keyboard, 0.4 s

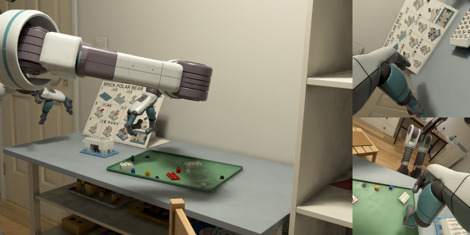R -129 433 1749, 0 100 1, -80 1 -60, 22, tips 24 28 134, 25 87 135, 9 54 93. L -540 426 2050, -10 88 47, -75 24 -62, 119, tips 22 14 152, 30 -130 154, 6 -130 154. Camera 567, 1 20 98, 100 -3 0

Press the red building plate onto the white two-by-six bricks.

R> d69 f14 s64 e6 x2 thumb 0 2 0 index 0 0 -1
